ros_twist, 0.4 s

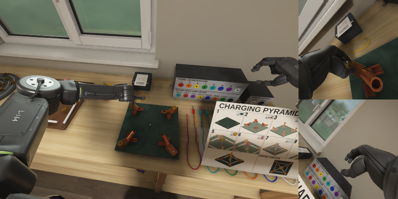R 511 -290 371, 58 27 -76, 69 32 64, 28, tips 13 19 105, 20 59 105, 5 60 105, -8 34 55, -18 33 50. L 615 180 42, 0 1 -100, -97 -23 0, 16, tips 15 -23 104, 16 -53 105, 1 -50 104, -8 -34 51, -18 -33 46. Base. Head 8 48. Camera 132 9 629, 66 9 -74, 14 -99 0

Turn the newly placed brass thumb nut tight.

right_twist: {linear: {x: 0.000, y: 0.001, z: 0.000}, angular: {x: 0.00, y: 0.00, z: 0.00}}
right_gripper: {position: 0.028}
right_thumb: {thumb_x: 0.000, thumb_y: 0.000, thumb_z: 0.000}
right_index: {index_x: 0.000, index_y: 0.000, index_z: 0.000}
right_middle: {middle_x: 0.000, middle_y: 0.000, middle_z: 0.000}
right_ring: {ring_x: 0.000, ring_y: 0.000, ring_z: 0.000}
right_little: {little_x: 0.000, little_y: 0.000, little_z: 0.000}
left_twist: {linear: {x: -0.002, y: 0.001, z: -0.002}, angular: {x: 0.00, y: 0.02, z: -1.31}}
left_gripper: {position: 0.002}
left_thumb: {thumb_x: -0.010, thumb_y: 0.026, thumb_z: 0.015}
left_index: {index_x: 0.003, index_y: -0.015, index_z: 0.009}
left_middle: {middle_x: 0.000, middle_y: -0.013, middle_z: 0.007}
left_ring: {ring_x: 0.000, ring_y: -0.002, ring_z: -0.006}
left_little: {little_x: 0.000, little_y: 0.000, little_z: 0.000}
cmd_vel: {linear: {x: 0.000, y: 0.000}, angular: {z: 0.000}}
head: {pan: 0.00, tilt: 0.00}
